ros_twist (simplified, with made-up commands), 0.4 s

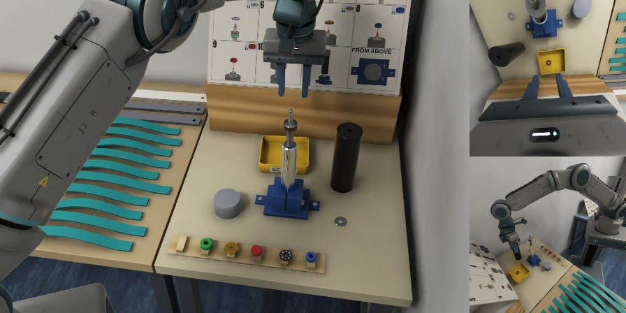R 495 -518 211, 1 -1 -100, 41 91 -1, 34. Base. Camera -243 -248 762, 72 -14 -68, -24 -97 -5

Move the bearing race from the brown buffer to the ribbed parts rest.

twist: {linear: {x: -0.170, y: 0.068, z: 0.111}, angular: {x: -0.01, y: -0.01, z: 0.00}}
gripper: {position: 0.031}
cmd_vel: {linear: {x: 0.000, y: 0.000}, angular: {z: 0.000}}
